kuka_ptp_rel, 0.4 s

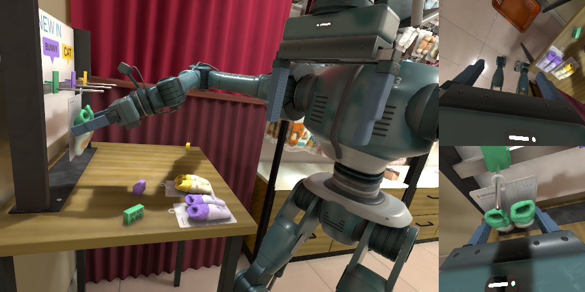R joints 93 61 -102 109 -156 68 88, 602 -350 171, 83 -32 -46, -35 -93 1, 86. L joints 115 28 -91 98 114 -98 72, 417 81 274, 0 0 -100, 0 -100 0, 110. Torso joints 336. Base. Camera 688 231 304, -62 -74 -26, -78 61 14

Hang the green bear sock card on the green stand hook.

R: GRIP(104.6)
